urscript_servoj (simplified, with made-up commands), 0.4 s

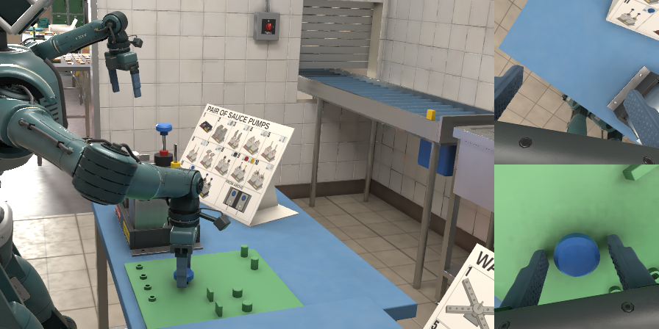R joints 73 64 -98 114 -107 72 -106, 382 -285 29, 0 0 -100, -35 -94 1, 63. L joints 115 84 -89 115 -84 107 -124, 367 413 317, 15 6 -99, 43 -90 1, 107. Torso joints 427. Base. Camera 97 -1418 623, 33 90 -28, 94 -34 4
right: servoj([1.2821, 1.1150, -1.7177, 1.9851, -1.8637, 1.2610, -1.8562])
right: rq_move(108)
left: servoj([2.0099, 1.4744, -1.5523, 2.0119, -1.4708, 1.8639, -2.1613])
left: rq_move(6)
set_torso([0.427])
set_base([0.000, 0.000, 0.0000])

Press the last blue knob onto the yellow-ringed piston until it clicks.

right: servoj([1.2817, 1.1150, -1.7173, 1.9870, -1.8645, 1.2609, -1.8548])
right: rq_move(182)
